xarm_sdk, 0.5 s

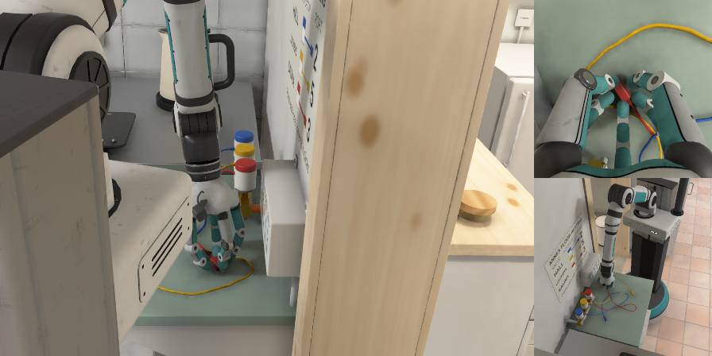R 486 -33 19, -17 -20 -96, 65 72 -26, 27, tips 0 -22 147, 20 -7 147, 12 17 146, -12 17 146, -20 -7 147. Base. Camera -324 -282 625, 87 18 -46, 23 -97 6
arm.set_servo_cartesian([485.9, -33.2, 18.9, -164.8, 0.1, 138.1])
arm.set_gripper_position(144)
arm.move_thumb(0.0, -22.3, 146.6)
arm.move_index(20.4, -6.5, 146.9)
arm.move_middle(11.9, 16.7, 146.5)
arm.move_ring(-12.4, 17.3, 146.4)
arm.move_little(-19.9, -6.6, 146.7)
base.move(0.0, 0.0, 0.0)

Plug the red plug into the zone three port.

arm.set_servo_cartesian([490.8, -26.6, 25.5, -164.6, 0.1, 138.1])
arm.set_gripper_position(149)
arm.move_thumb(0.0, -21.4, 147.0)
arm.move_index(20.8, -6.5, 147.0)
arm.move_middle(12.6, 17.0, 147.1)
arm.move_ring(-13.2, 17.9, 147.0)
arm.move_little(-20.1, -7.1, 147.0)
base.move(0.1, 0.0, 0.0)
